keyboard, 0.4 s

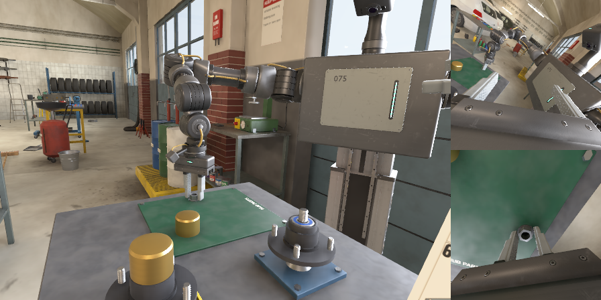R -85 298 729, 0 100 0, -91 0 41, 33. L 386 -43 478, -60 7 80, 73 -38 58, 110. Base. Camera 314, 1 21 98, 100 -3 0

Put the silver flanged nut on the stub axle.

R> d3 r5 s4 q2 x22
